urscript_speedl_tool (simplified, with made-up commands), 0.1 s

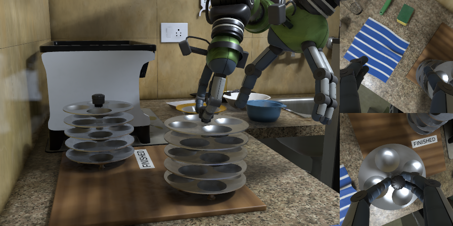R 73 157 736, -23 96 19, -2 -20 98, 20, tips 0 -18 144, 12 18 145, -12 20 146. L 163 109 551, -25 94 -23, -66 1 75, 120, tips 0 69 145, 12 -68 147, -12 -68 147. Camera 1188, 0 22 98, 100 0 0

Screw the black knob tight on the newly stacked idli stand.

right: speedl(in_tool([-0.001, -0.004, -0.001, 0.00, 0.00, 0.00]), a=5)
right: rq_move(244)
right: set_thumb([0.000, 0.000, 0.000])
right: set_index([0.000, 0.000, 0.000])
right: set_middle([0.000, 0.000, 0.000])
left: speedl(in_tool([0.000, -0.001, 0.000, 0.00, 0.00, 0.00]), a=5)
left: rq_move(12)
left: set_thumb([0.000, 0.000, 0.000])
left: set_index([0.000, 0.000, 0.000])
left: set_middle([0.000, 0.000, 0.000])
